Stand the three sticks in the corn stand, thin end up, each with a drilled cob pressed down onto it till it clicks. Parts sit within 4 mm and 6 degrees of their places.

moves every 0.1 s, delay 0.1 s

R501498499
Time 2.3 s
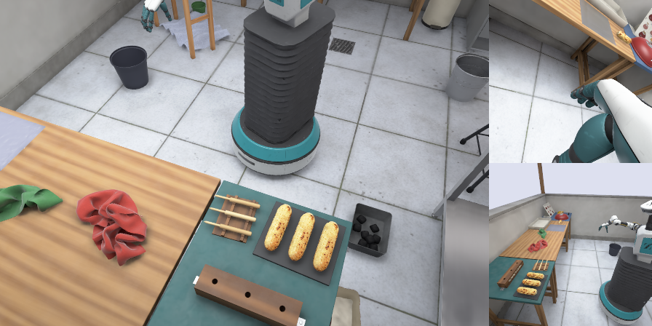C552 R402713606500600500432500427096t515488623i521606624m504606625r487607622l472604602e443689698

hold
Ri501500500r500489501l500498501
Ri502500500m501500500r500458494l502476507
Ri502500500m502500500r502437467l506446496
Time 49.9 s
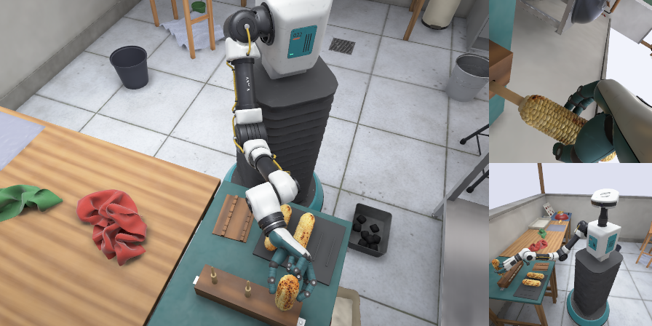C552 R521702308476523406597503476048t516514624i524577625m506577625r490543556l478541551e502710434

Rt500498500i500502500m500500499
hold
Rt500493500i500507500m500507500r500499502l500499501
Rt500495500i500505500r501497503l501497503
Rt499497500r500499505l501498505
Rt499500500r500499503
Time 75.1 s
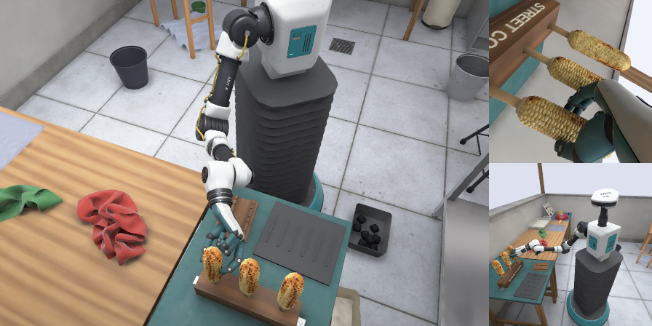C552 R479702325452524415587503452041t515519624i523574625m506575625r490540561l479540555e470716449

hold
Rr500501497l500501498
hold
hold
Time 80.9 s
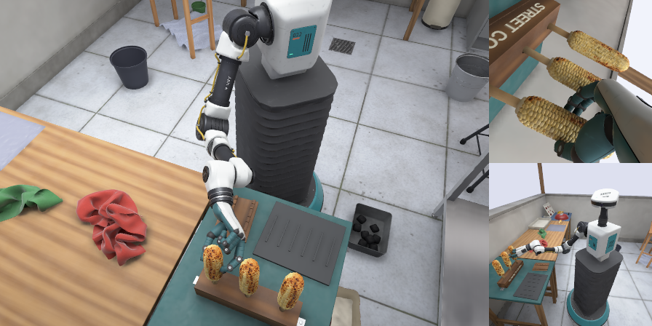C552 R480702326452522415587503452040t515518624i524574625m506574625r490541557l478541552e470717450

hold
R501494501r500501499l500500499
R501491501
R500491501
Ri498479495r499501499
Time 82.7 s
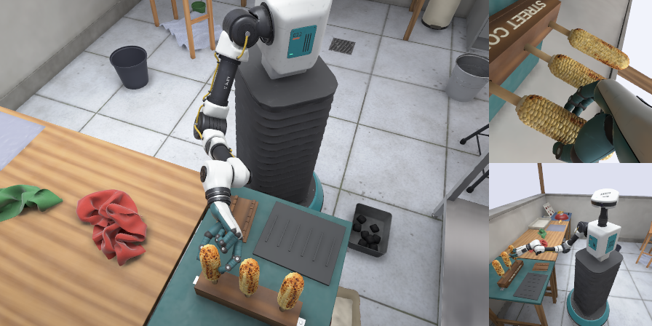C552 R478702326452521415587503452047t516515624i524577625m506577625r490543556l478541551e468716451

Ri500499500m500499500r500498503l501499503
Ri500501500m500501500r500498506l500499503
Rt499500500r501498506l501498506
Rt499495500i500506500m500507500r500500503
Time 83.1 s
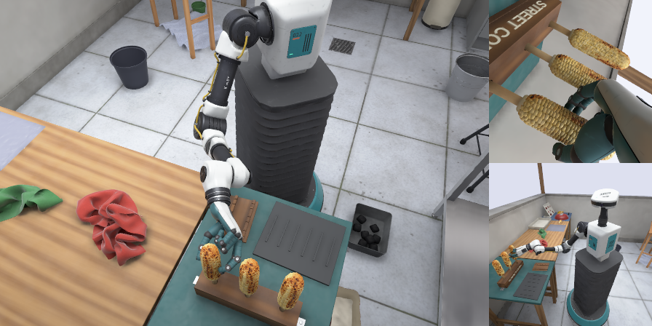C552 R478702326452521415587503452048t516514624i524578625m506577625r490540560l478540554e468716451

Ri500506500r500500502l500500503
Rr500500502l500500502
Rr500500502
Rr500500502
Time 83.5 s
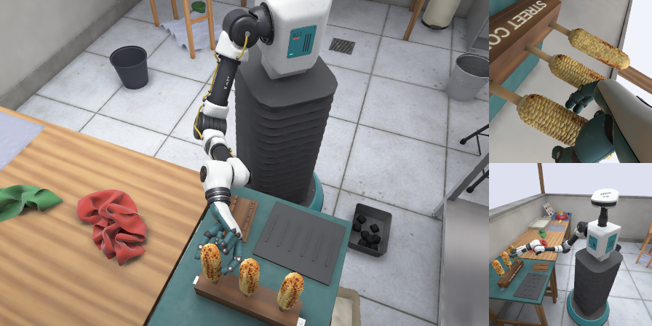C552 R478702326452521415587503452059t515510624i524584625m506584625r490540563l478539558e468716451

Rr500500502l501500501
Rr500500502
hold
hold
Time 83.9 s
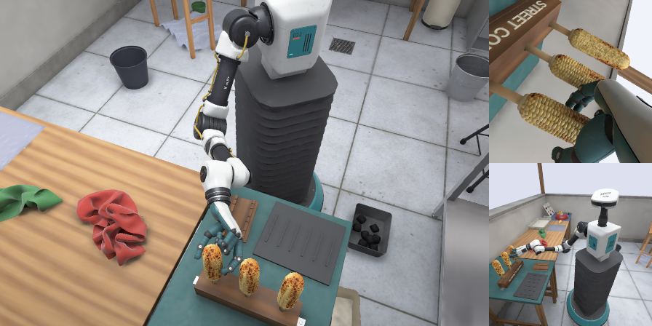C552 R478702326452521415587503452059t515509624i524584625m506584625r490540566l479539559e468716451

hold
hold
R504497509
R508496518
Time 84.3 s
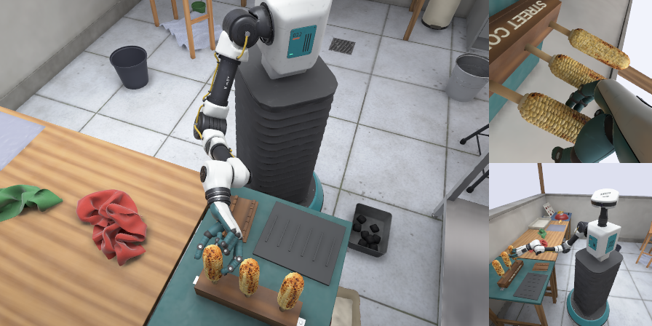C552 R478702327452521415587503452059t515509624i524584625m506584625r490540566l479539559e468717451

R510493529
R510489536t500494500i500506500m500506500
R508484539t500490500i500510500m500511500
R506482536i500509500
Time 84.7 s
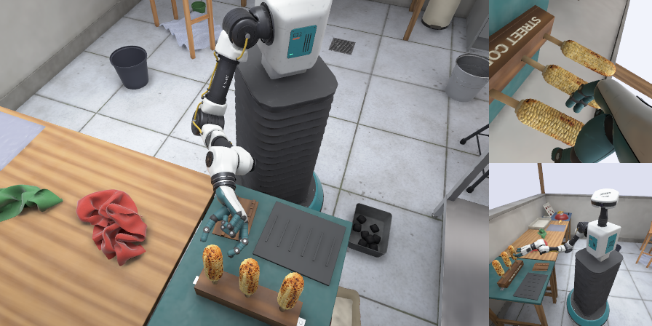C552 R482698340452521415587503452070t515505625i524589626m506589626r490540566l479539559e464719460

R505482528m500505500
R505485520
R504491510
hold
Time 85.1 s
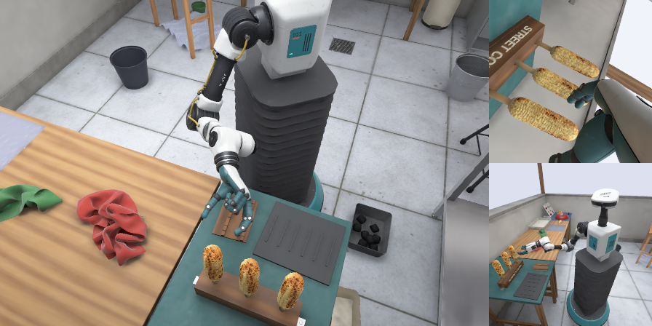C552 R483693349452521415587503452080t515499624i524594626m506594625r490540566l479539559e461719464

hold
hold
hold
R503505498500496499500t500505500i500496500m500495500
R505511494500492498500
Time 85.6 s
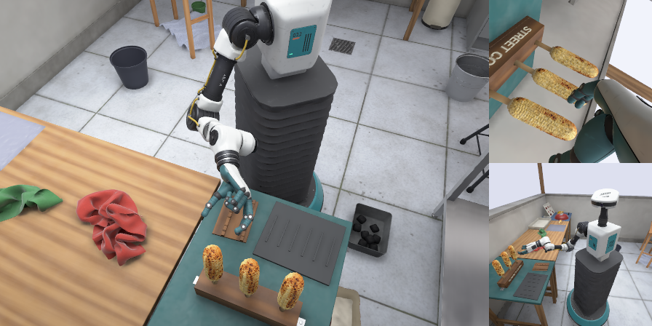C552 R484694348454522414588502453078t515500624i524593626m506593626r490540566l479539559e460719464

R503517483500491498500t500505500i500496500m500495500
R499517472500492498500t500501500i500500499m500499500
R494513463500495499500t501509500i500496500m500496499r500500499l500500499
R490506462t500502500i500498500m500498500r500499500l500500501
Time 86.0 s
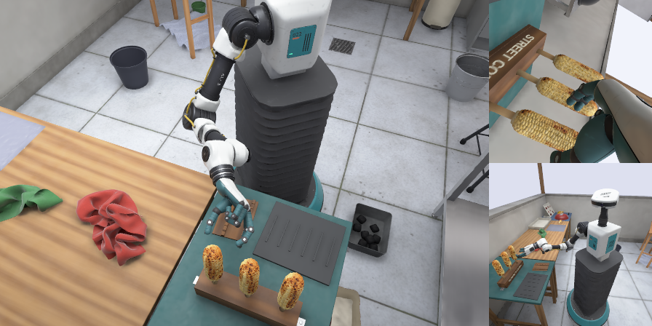C552 R484701338464523410593500463068t515506624i524589625m506589625r490540566l479539559e459716460

R491501469t500509500i500495501m500495500r500500499l500500499
R493499479t500497500i500499500m500501500r500500501l500500501
R496498490t500497500m500501500
Ri500502500
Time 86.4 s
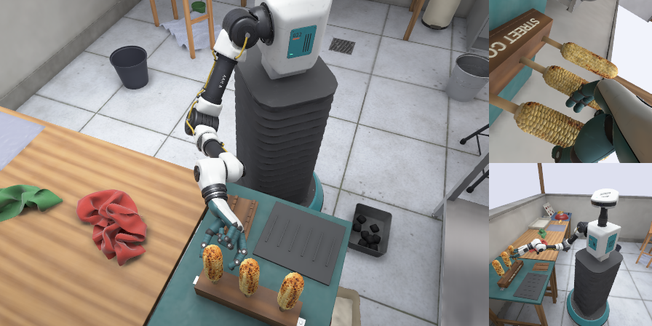C552 R480702327464523410593500463063t515508625i524586625m506587625r490540566l479539560e461714453

Ri500501500
hold
hold
R498498503
R495498505
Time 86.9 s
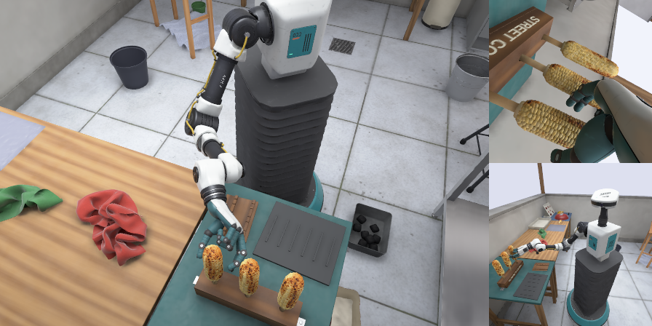C552 R480702327464523410593500463066t515506625i524587626m506587625r490540566l479539560e461714453

R494498506
R495498505
R497498503
R499498503
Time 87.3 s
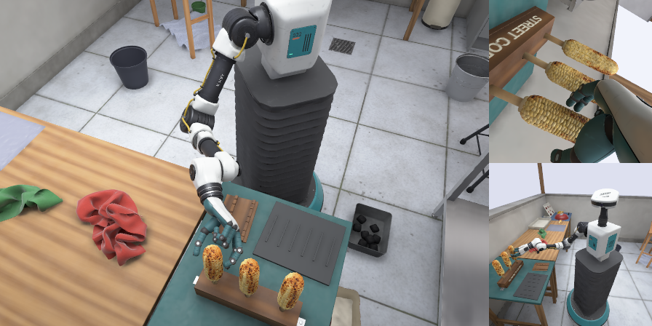C552 R478702329464523410593500463066t515506625i524587626m506587625r490540566l479539560e457713454

R499498503
R499498502
R499498502
R499498502
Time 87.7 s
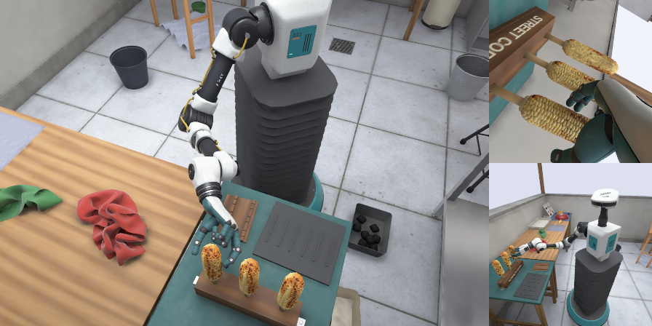C552 R477702329464523410593500463066t515506625i524587626m506587625r490540566l479539560e456713455

hold
hold
hold
hold
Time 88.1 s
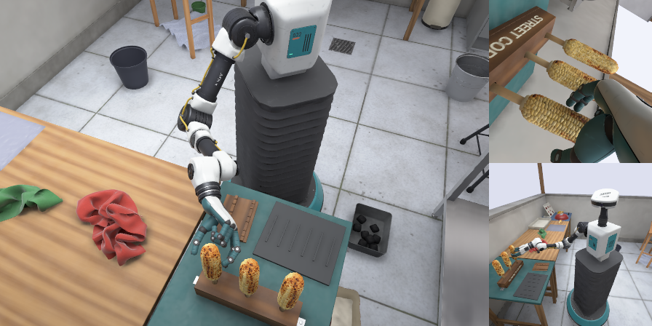C552 R477702330464523410593500463066t515506625i524587625m506587625r490540566l479539560e456712455

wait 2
R500498501
hold
R499498502
hold
Rt500496500i500504500m500504500
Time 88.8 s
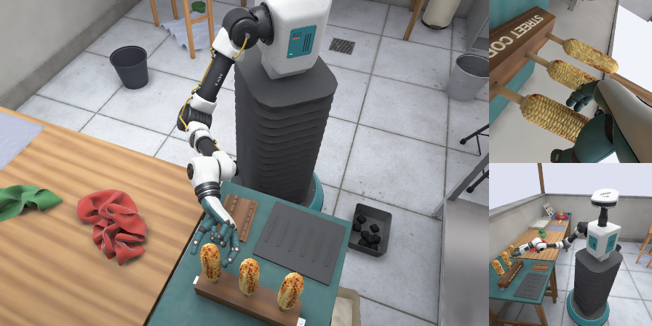C552 R476702330464523410593500463066t515506625i524587625m506587625r490540566l479539560e455712455

R501498501
hold
hold
hold
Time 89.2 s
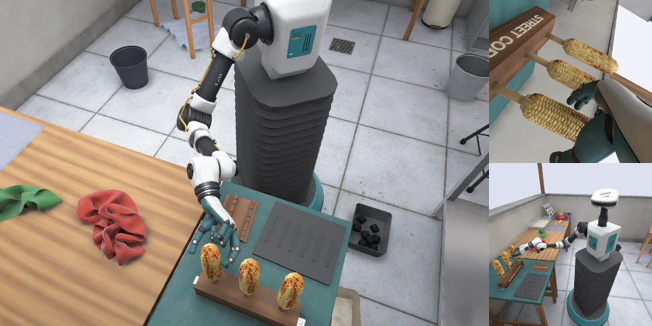C552 R476702330464523410593500463073t515503625i524591626m506591625r490540566l479539560e455712455

hold
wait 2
R500498501
R499498502
hold
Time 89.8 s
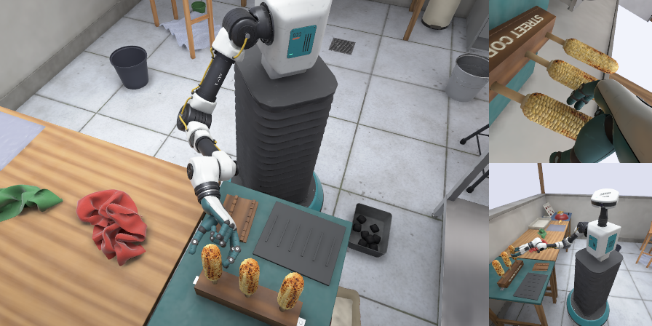C552 R476702330464523410593500463073t515503625i524591626m506591625r490540566l479539560e455712455

R499498502
R499498502
hold
R500498501
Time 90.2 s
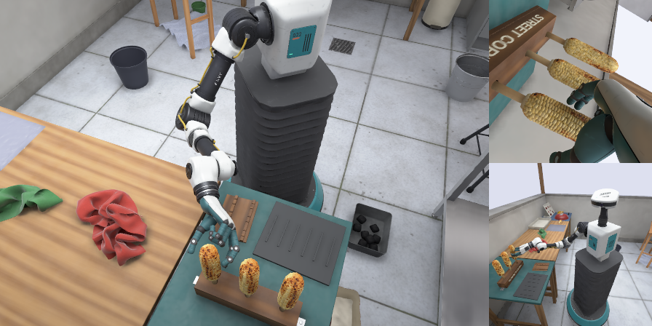C552 R475702330464523410593500463073t515503625i524591626m506591625r490540566l479539560e454712456

R500498501
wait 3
R500498502
hold
hold
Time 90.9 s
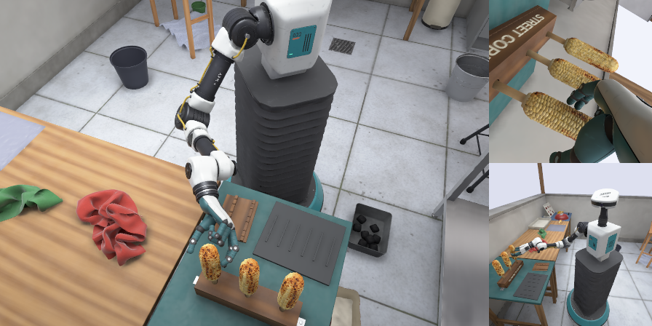C552 R475702330464523410593500463073t515503625i524591626m506591625r490540566l479539560e453711456

R501498501
hold
R502498500
hold
R502498501
hold
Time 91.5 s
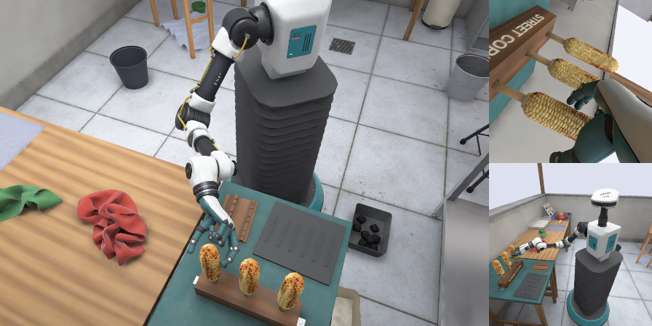C552 R475702330464523410593500463073t515503625i524591626m506591625r490540566l479539560e454712456

R502498501
hold
R502498500
R502498500
R502498501
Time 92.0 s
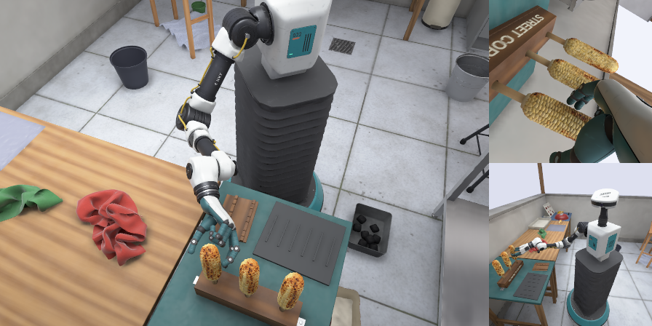C552 R476702330464523410593500463073t515503625i524591626m506591625r490540566l479539560e455712455

hold
hold
R501498501
R502498500t500504500i500496500m500495500
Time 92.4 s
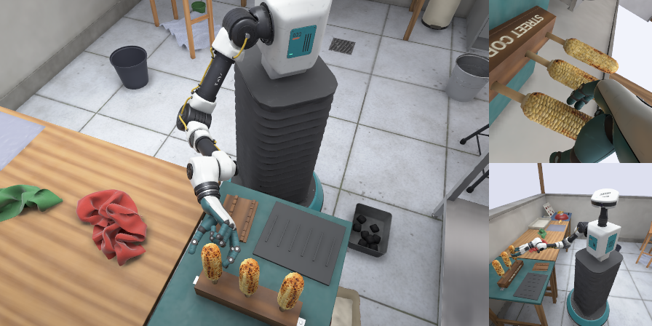C552 R476702330464523410593500463073t515503625i524591626m506591625r490540566l479539560e455712455

R504498497499500501500
R506498494499500502500t500504500i500496500m500495500
R507498493t500504500i500496500m500495500
R507498494t500504500i500495500m500495500
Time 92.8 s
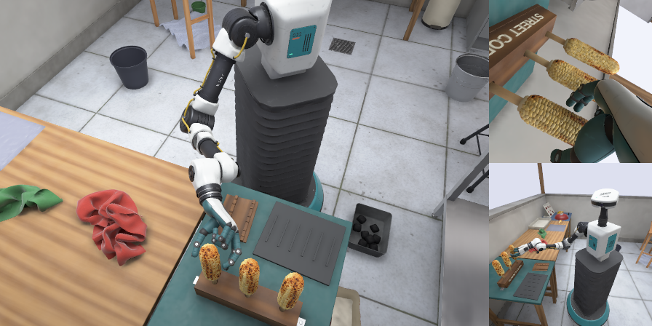C552 R478702327464521409593501463064t515507625i524586626m506585625r490540566l479539560e459713453

R505498497t500504500m500495500
Rt500504500i500495500m500495500
Rt500504500i500495500m500495500
Rt500504500i500495500m500495500
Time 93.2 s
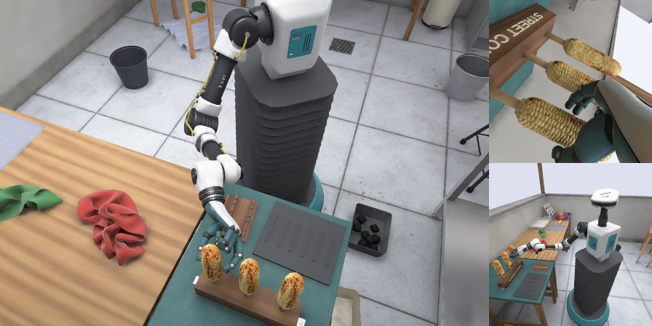C552 R479702326464522409593501463052t515512625i524580626m506579625r490540566l479539560e461714452

Rt500504500i500495500m500495500
Rt500504500i500495500m500495500
Rt500504500i500495500m500495500
Rt500499500i500495500m500501500
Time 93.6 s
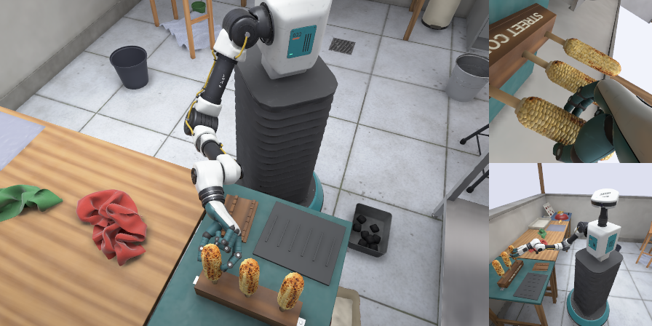C552 R479702326464522409593501463045t515514625i524574626m506574626r490540566l479539560e461714452

Rt501515498i499494499m500494498r500500498l500500499
Rt502530493i499488497m499487496r500500497l501500497
Rt503542487i498482495m499481493
Rt503539487i498481495r500500497l501500497
R501497501t504540486i498479494m500479492r500500497l501500497
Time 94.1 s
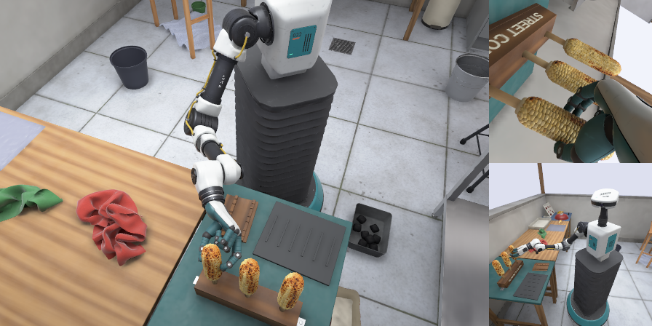C552 R479702326464522409593501463041t515517624i523573625m506573625r490540563l479539557e461714452

R500494501r500500497
R500491501r500500497l500500498
R500491502r500500497l500500498
R501494502
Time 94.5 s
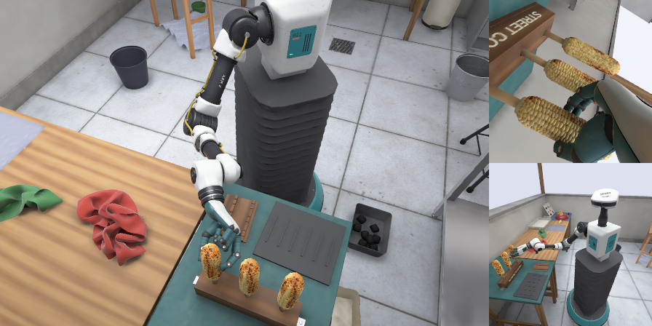C552 R479700326464522409593501463041t516517624i524573625m507573625r490540560l479539554e460713452

R501496502r500501498l500501498
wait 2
Rr499501499l500501499
R501499501500500499500
R501501501500500497500
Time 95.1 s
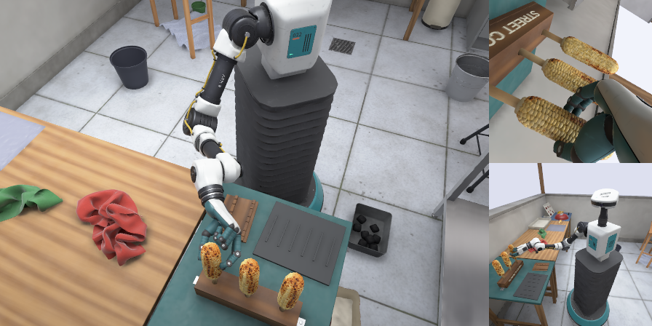C552 R479700326464522409593501463041t516517624i524573625m507573625r490541557l478541552e460713451

R501502502500500496500r500501499l500501499
R501503502
R501502502t502521496i499489498m499489497
Rt501500500i500501500m500499500r500499501l500499501
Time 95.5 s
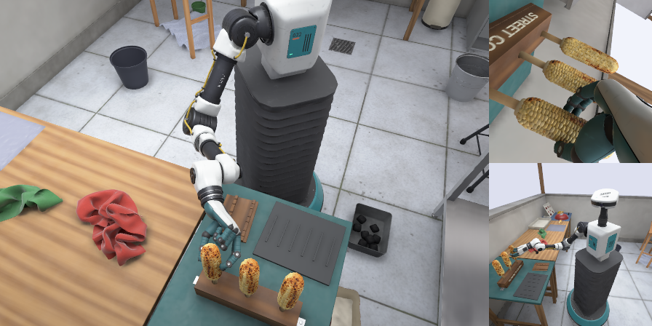C552 R479702326464523409593498463041t515517624i524573625m507573625r490542556l478542551e460713452

Rt501498500i500502500m500502500
R501499501t501497500i500504500m500504500
hold
hold
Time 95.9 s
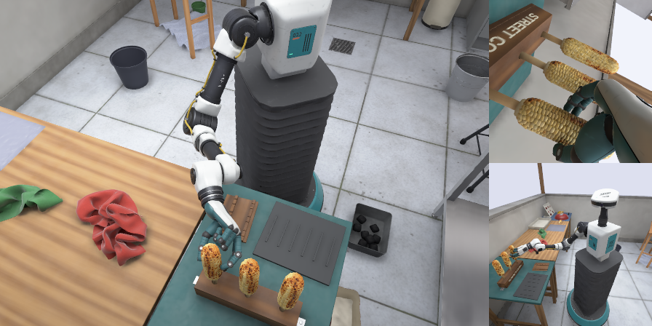C552 R479702326464523409593498463049t516513624i524577625m507577625r490541557l478541552e460714452

Ri499500500m500499500
Rt500501500i500499500m500499500r500500502l501500502
Ri500501500m499501500r500500504l500500503
Rt499502500l500499503
Rt499500500i500503500m499503500r500500506
Rl501498503
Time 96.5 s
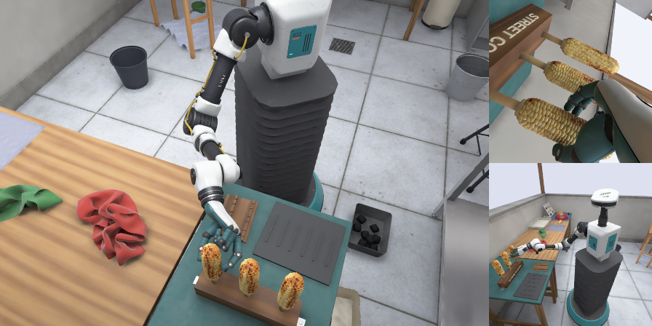C552 R479702326465523409593498463049t515514624i524578625m507578625r490541561l478540555e460714452

Rt500495500i500506500m500506500r500500504l501499503
Rl501499503
hold
Rt500499500m500502500l500500502
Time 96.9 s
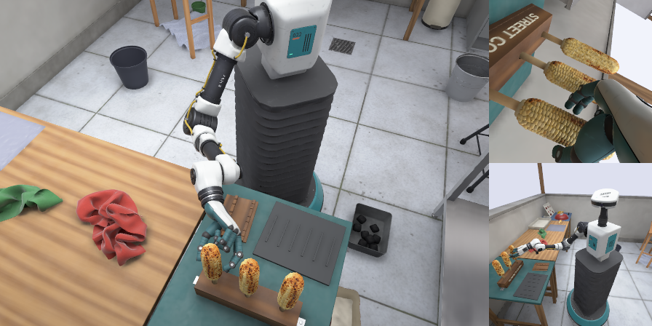C552 R479702326465523409593498463058t515510624i524583625m506583625r490541566l479539558e460714452

hold
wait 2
R504498511t500498500i500502500m500502500
R508498522
R518498531500499500500
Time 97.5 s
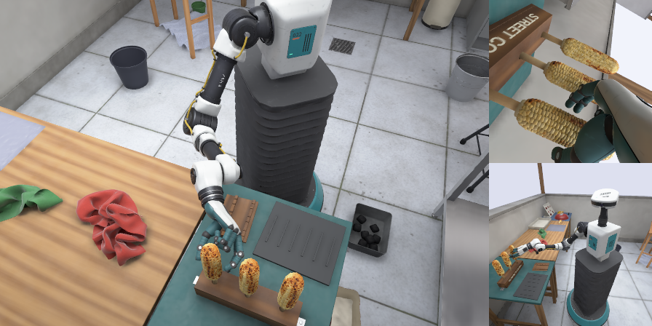C552 R480702329465523409593498463061t515509624i524585625m506585625r490541566l478539560e459714455

R528497531500498500500
R539498523500497500500
R545498510500496501500
R548498498500494501500
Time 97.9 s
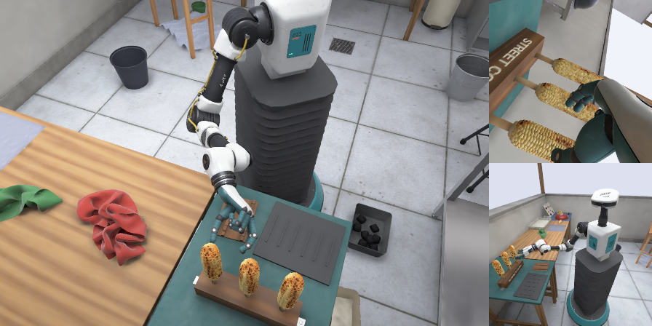C552 R492702339467523408594498466063t515508624i524586625m506586625r490541566l478539560e470721460

R548498490500494501500
R545499483500494501500
R543498478500494501500
R538498472500494501500
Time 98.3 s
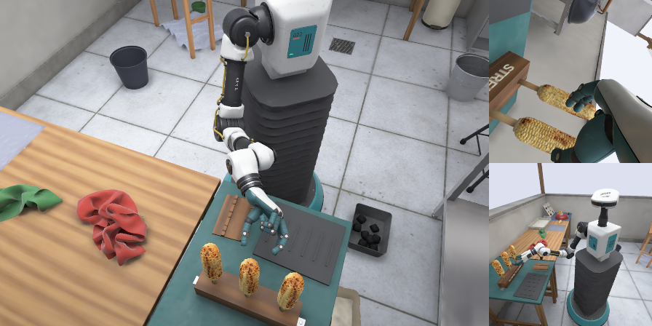C552 R511702334474523406596499474063t515508624i524586625m506586625r490541566l478539560e491723453

R532498467500495500500
R523498461500496500500
R514498459
R504498465
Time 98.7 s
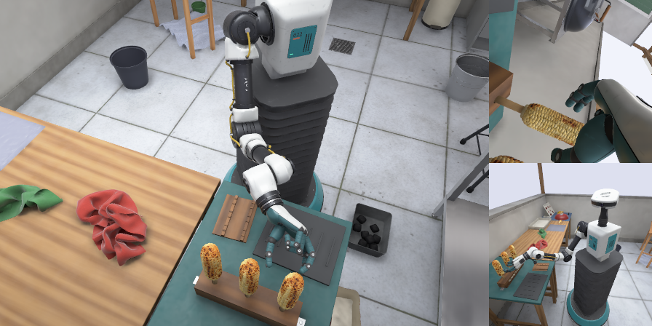C552 R523702319480523405598500480063t515508624i524586625m506586625r490541566l478539560e501715441

R499498475
R497497487
hold
hold
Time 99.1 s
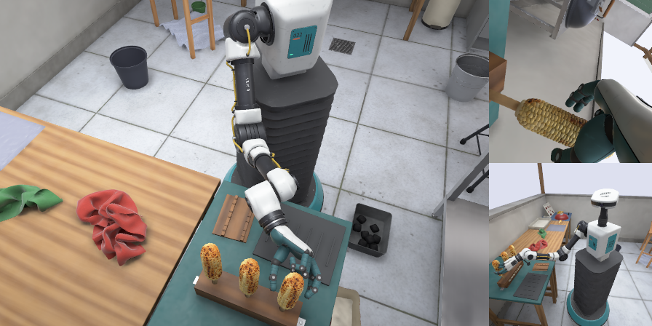C552 R524702309480523405598500480063t515508624i524586625m506586625r490541566l478539560e501711435

hold
R500499501499500502500t500501500i499499500m500499500
R500499501498500504500t500505500i500495500m500495500
R501499501i500495500
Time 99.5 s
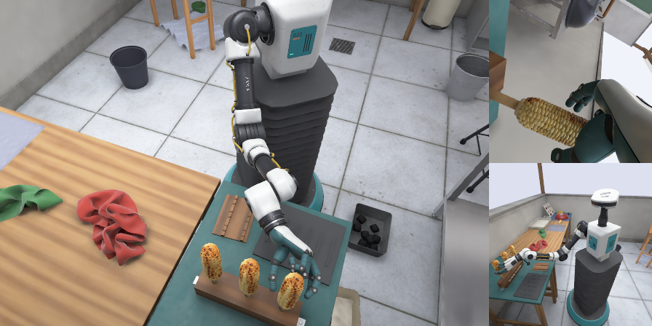C552 R523702310480522404598502480063t515508624i524585625m506586625r490541566l478539560e502711435

Rt500505500i500495500m500495500
Rt500504500i500495500m500495500
Rt500504500i500495500m500495500
Rt500504500i500495500m500495500
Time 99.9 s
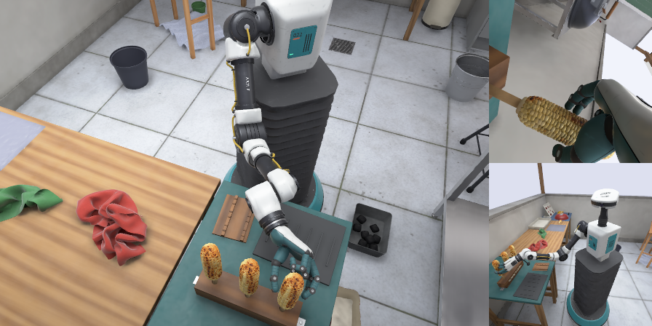C552 R523702310480520404598503480050t515514624i524578625m506579625r490541566l478539560e502711435

Rt500504500i500495500m500495500
Rt500499500i500495500m500495500
Rt500501500i500499500m500499500
Rt501516497i499494498m500495498r500500499l501500499
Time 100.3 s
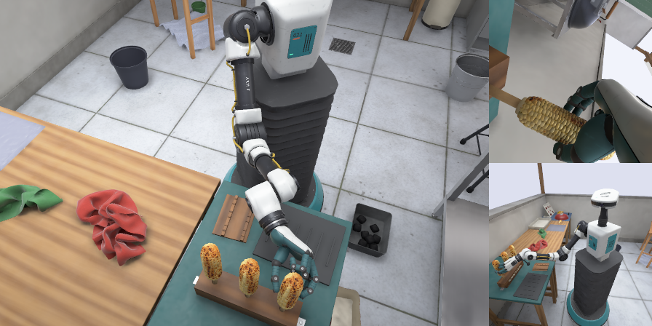C552 R523702309480520404598503480045t515514625i524574626m506574625r490541566l478539560e502711435

Rt502532492i498488497m500489496r500500497l501500497
Rt503541487i498481495m499483494
Rt503538487r500500497l501500497
Rt504539487i498479495m499480493r500500497l501501497
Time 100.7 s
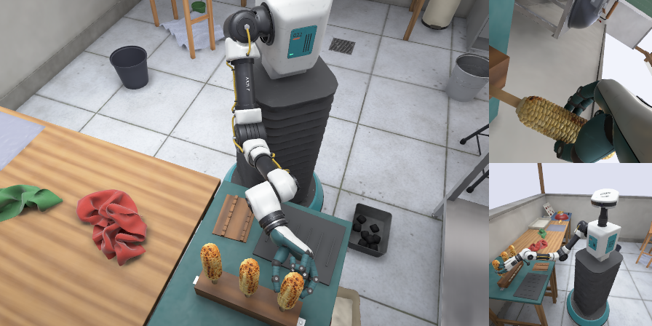C552 R523702309480521404598503480041t515518624i524574625m506574625r490540563l479539557e502711435

hold
Rr500500497l500500498
Rl500500498
Rr500501497l500500498
hold
